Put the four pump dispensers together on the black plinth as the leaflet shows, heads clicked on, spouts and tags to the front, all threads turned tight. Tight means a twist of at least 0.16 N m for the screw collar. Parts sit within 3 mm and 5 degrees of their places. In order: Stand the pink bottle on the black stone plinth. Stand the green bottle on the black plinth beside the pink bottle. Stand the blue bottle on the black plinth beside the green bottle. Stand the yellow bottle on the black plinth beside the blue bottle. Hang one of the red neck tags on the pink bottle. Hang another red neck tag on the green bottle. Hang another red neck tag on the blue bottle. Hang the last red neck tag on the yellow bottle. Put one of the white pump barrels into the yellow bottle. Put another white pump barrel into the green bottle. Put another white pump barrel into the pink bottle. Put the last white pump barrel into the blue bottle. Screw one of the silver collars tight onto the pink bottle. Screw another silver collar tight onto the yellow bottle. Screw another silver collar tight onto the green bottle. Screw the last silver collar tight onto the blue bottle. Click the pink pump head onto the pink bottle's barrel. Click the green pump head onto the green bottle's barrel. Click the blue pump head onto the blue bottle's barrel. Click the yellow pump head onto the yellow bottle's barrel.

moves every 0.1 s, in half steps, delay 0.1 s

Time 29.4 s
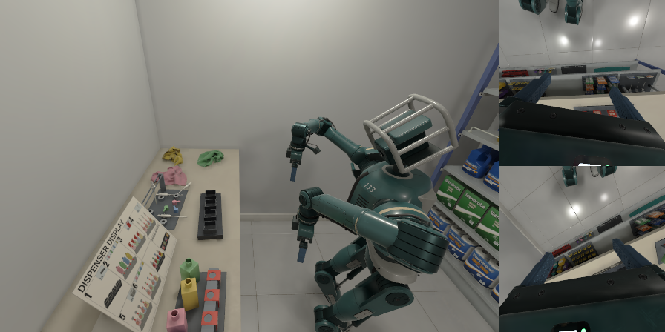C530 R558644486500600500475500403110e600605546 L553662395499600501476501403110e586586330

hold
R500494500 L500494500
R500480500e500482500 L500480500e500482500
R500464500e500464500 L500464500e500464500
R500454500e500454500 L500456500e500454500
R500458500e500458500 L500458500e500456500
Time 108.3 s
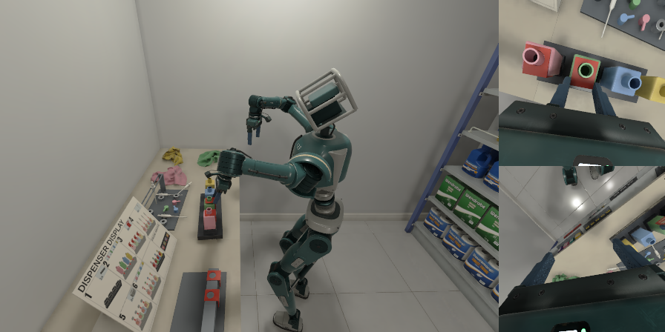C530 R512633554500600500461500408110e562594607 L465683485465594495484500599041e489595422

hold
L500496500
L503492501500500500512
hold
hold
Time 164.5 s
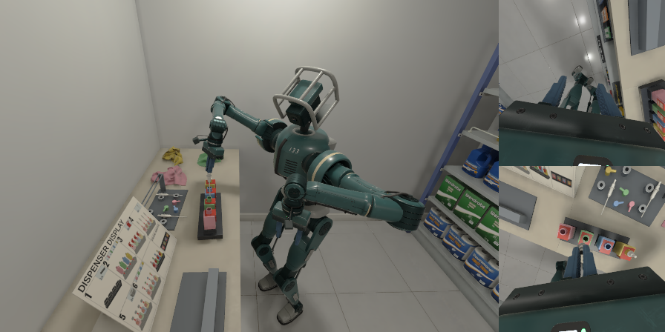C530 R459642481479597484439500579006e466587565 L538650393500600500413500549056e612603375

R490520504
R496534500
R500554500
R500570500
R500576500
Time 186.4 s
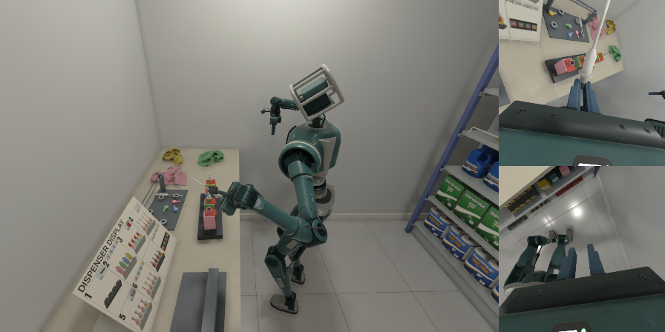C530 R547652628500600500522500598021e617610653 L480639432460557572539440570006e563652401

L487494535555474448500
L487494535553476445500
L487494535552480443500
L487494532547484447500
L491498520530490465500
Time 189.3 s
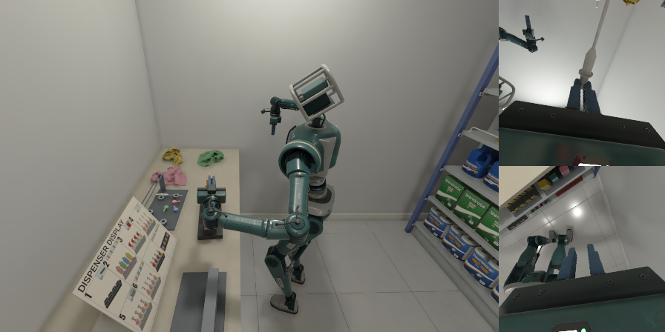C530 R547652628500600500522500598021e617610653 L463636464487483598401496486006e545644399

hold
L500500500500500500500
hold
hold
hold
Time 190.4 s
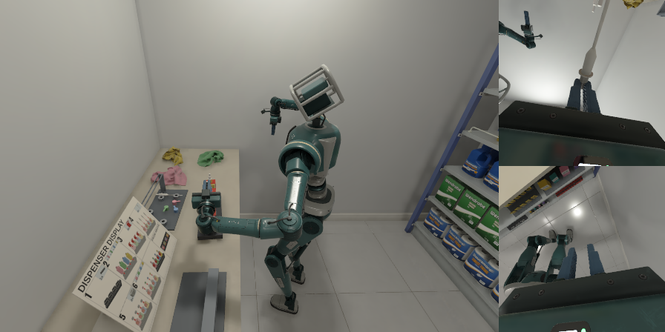C530 R547652628500600500522500598021e617611653 L459641463488482598401500487006e541642399

L503576501
L501574502500502500500
L501558502
L500540500
L500522500
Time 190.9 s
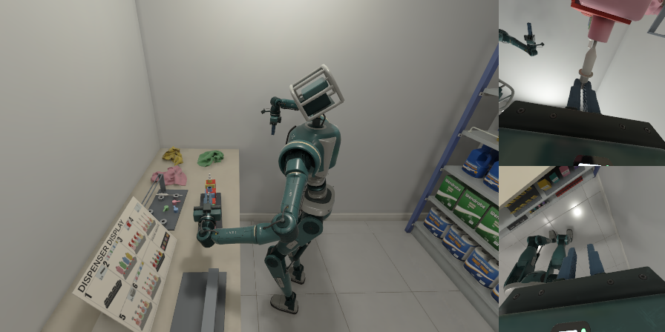C530 R547652628500600500522500598021e617610653 L459659463488481598401500488006e538647402

hold
hold
hold
L500510500
L501522502
L500530500
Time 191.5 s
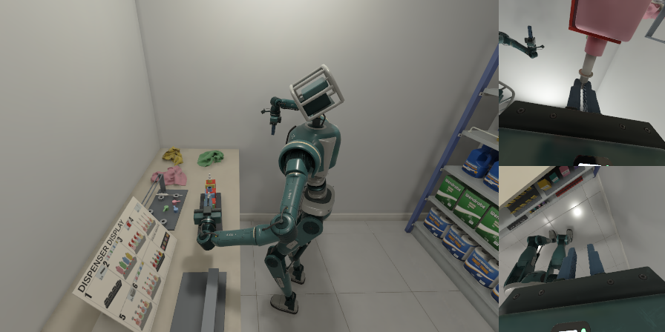C530 R547652628500600500522500598021e617610653 L459662463488482598401500488006e537648402

L500532500
L500526500
L501518502500500500515
L501510502
hold
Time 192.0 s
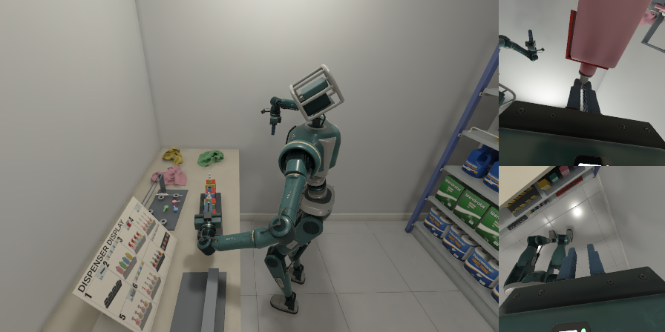C530 R547652628500600500522500598021e617610653 L459669463488482598401500488006e536653404

hold
hold
hold
hold
hold
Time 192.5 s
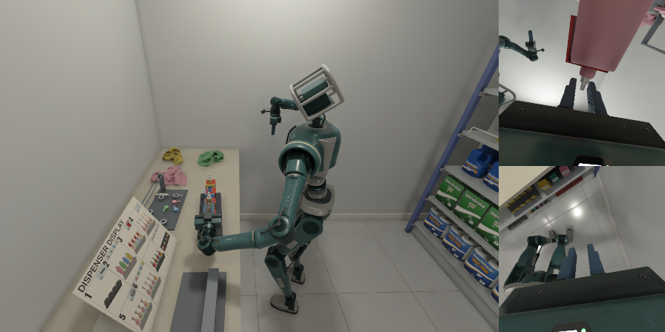C530 R547652628500600500522500598021e617610653 L459670463488482598401500488021e536653405

L503486482
L504466465
L504438462
L502418470
L500404481
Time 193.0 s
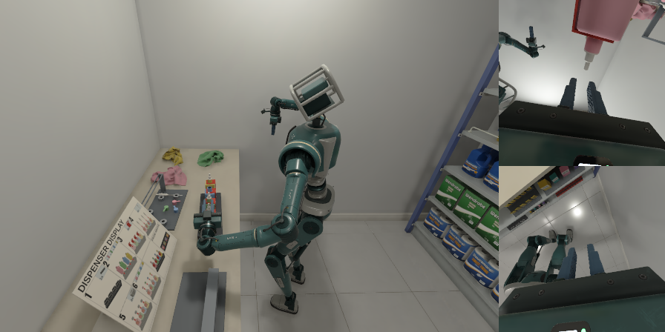C530 R547652628500600500522500598021e617611653 L460660457488482598401500488021e538647402

L499404491
L500414496
L499432498501498502500
L500462500
L500488500
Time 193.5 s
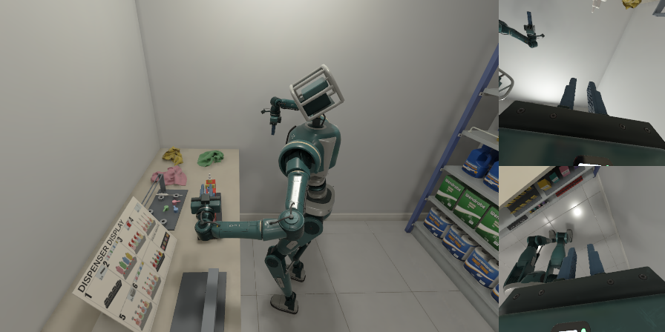C530 R547652628500600500522500598021e617611653 L460639455488482598401499487021e542640398

hold
hold
hold
B508496500
B521490501
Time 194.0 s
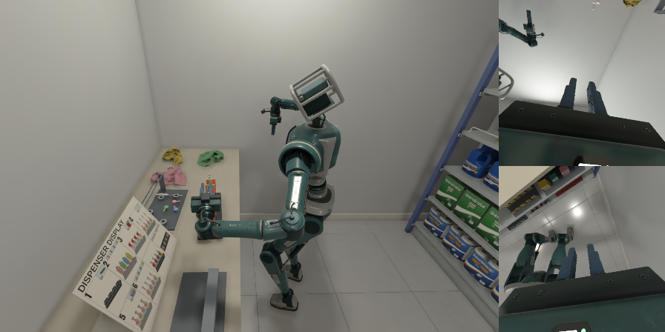C530 R547652628500600500522500598021e617610653 L460638455488482598401499487021e542640398

B535482501
B544477502
B550474502
B550474502
L500500500 B546476502
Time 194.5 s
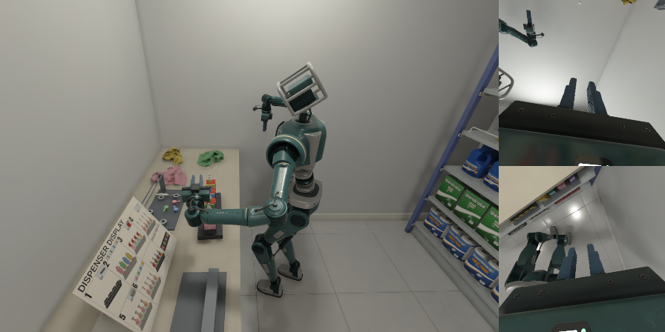C530 R531652646500600500521500598021e603611668 L446638472487482597401499487021e530640413

B536482502
B523488501
L504500495500500500500 B509496500
hold
hold
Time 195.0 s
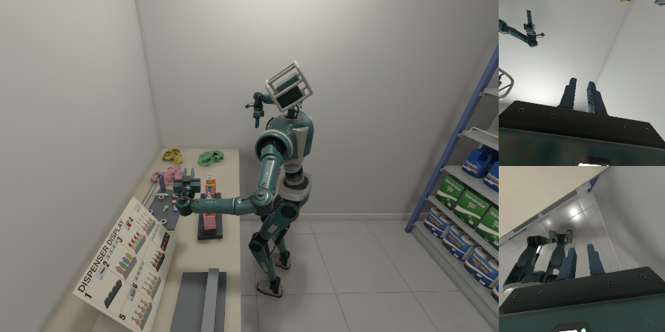C530 R520652658500600499521501598021e590610683 L436638484487482597401499487021e518640427

L499500498
hold
hold
hold
L498502501498500504500
L488512515490494521500
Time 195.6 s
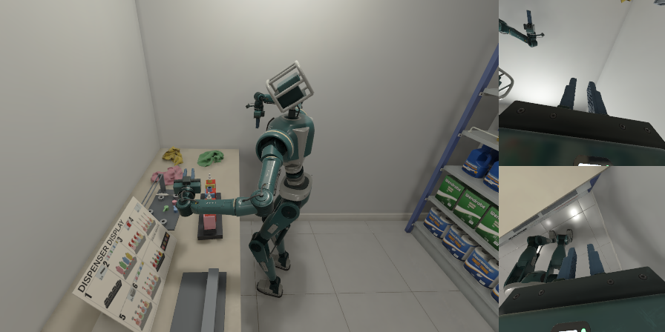C530 R521652657500600500521500598021e590610682 L436638483487482597401499487021e518640427

L478522528480490539505
L473530536473488555500
L473534536467488564500
L475536535465490568500
L475534532462492567500
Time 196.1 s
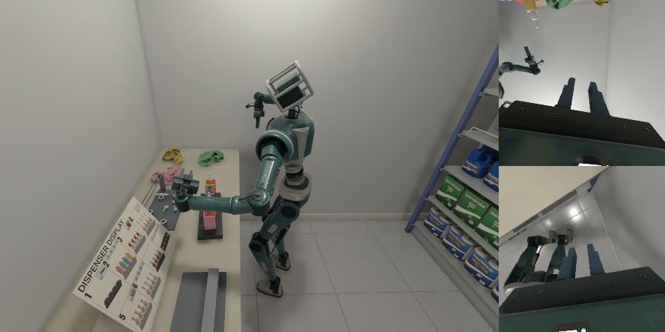C530 R521652657500600500521500598021e590610682 L431644490483495598410460482026e515641428

L476534529462496567500
L477532527460500568500e485492502
L477532527459502566500e484486501
L478530526458504565500
L480530525460508564500
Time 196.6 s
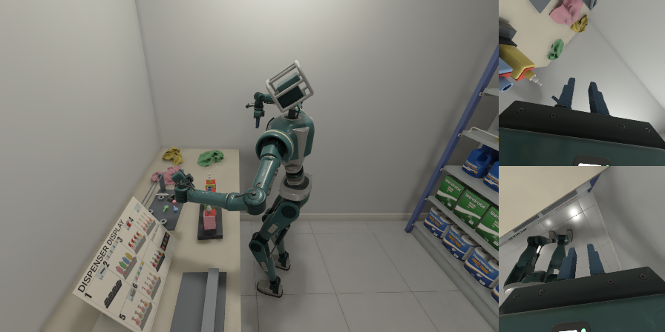C530 R521652657500600500521500598021e590610682 L424653498476517596452412504026e511640429

L480528525460512564500
L479530523457516563500
L481528522456518561500
L480528520455520560500
L481526519456524557500
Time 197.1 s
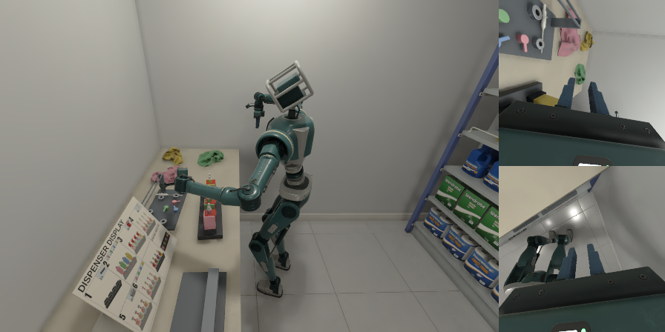C530 R521652657500600500521500598021e590611682 L419661504471538588509410542026e505636430

L484524520457526551500e475486509
L484522520461526546500
L482524521461528546500
L482526521456532550500
L482526521453536549500
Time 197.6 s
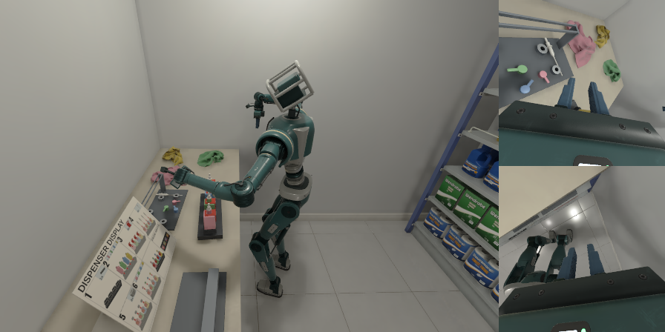C530 R521652657500600500521500598021e590610682 L414667509467555577557447563026e499635433

L482524521454538546500
L481524519452540545500
L481524519450542541500
L481524519451546538500
L481524519452548536500
